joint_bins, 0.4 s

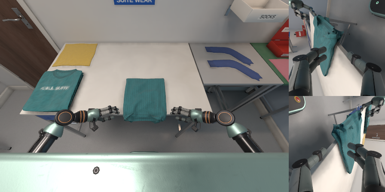R joints -26 40 119 85 -57 -66, 365 -182 834, 30 77 -57, 22 53 82, 53, tips 0 -36 145, 12 35 146, -12 35 146. L joints -25 38 120 82 -58 -64, 368 175 838, 31 -76 -57, -22 53 -82, 52, tips 0 35 145, 12 -34 147, -12 -34 147. Torso joints 689. Base. Head 0 58. Camera 120 0 1436, 53 0 -85, 0 -100 0

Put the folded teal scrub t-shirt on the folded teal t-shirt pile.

127 131 130 129 130 129 109 128 128 128 128 128 128 128 128 128 128 129 129 128 128 130 107 128 128 128 128 128 128 128 128 128 112 128 128 128 128 128
